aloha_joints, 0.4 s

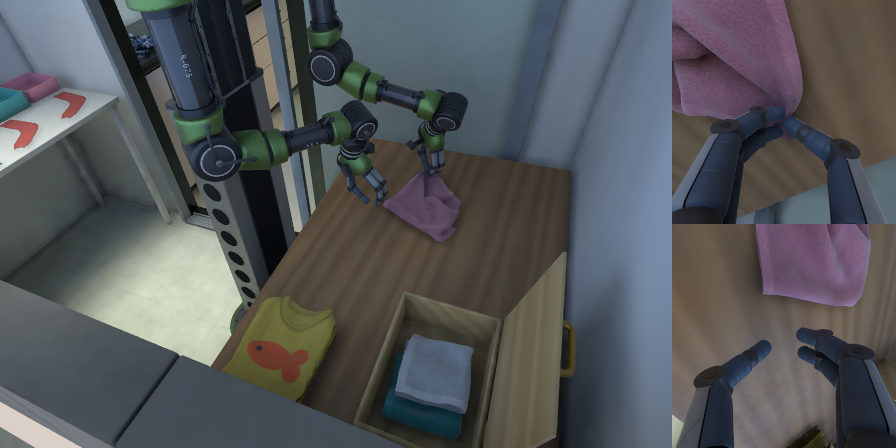R joints -57 -8 96 14 -93 62, 285 59 79, 42 0 -91, 90 -8 42, 28, tips 0 -23 145, 12 22 146, -12 22 146. L joints 6 -4 84 -26 -108 -44, 365 295 38, 2 -1 -100, -81 59 -2, 0, tips 0 7 142, 12 -7 144, -12 -7 144. Torso joints 795. Base. Camera 659 -713 813, -39 61 -69, 87 48 -7
[0.103, -0.077, 1.464, -0.458, -1.887, -0.766, 0.00, 0.000, 0.007, 0.142, 0.012, -0.007, 0.144, -0.012, -0.007, 0.144, -1.003, -0.145, 1.673, 0.249, -1.622, 1.074, 0.22, 0.000, -0.023, 0.145, 0.012, 0.022, 0.146, -0.012, 0.022, 0.146, 0.795, 0.000, 0.000, 0.000]

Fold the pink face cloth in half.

[0.148, -0.116, 1.568, -0.439, -1.883, -0.777, 0.00, 0.000, -0.010, 0.133, 0.012, 0.006, 0.138, -0.012, 0.007, 0.138, -1.003, -0.145, 1.673, 0.249, -1.621, 1.074, 0.22, 0.000, -0.023, 0.145, 0.012, 0.022, 0.146, -0.012, 0.022, 0.146, 0.795, 0.000, 0.000, 0.000]
